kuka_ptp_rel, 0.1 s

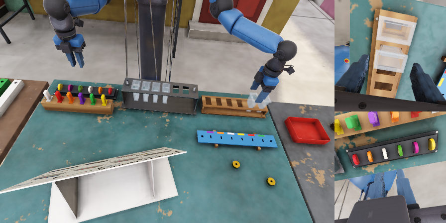R joints 10 -4 111 0 -107 -9, 401 -273 181, 0 0 -100, -2 -100 0, 24. L joints 42 19 71 0 -90 -132, 431 527 116, 0 0 -100, 100 0 0, 72. Torso joints 845. Base. Camera 1032 87 692, -62 4 -78, -3 100 8

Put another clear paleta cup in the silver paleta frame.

L: PTP_REL {A1 0.01, A2 0.11, A3 -1.24, A4 0.00, A5 1.14, A6 -0.01}
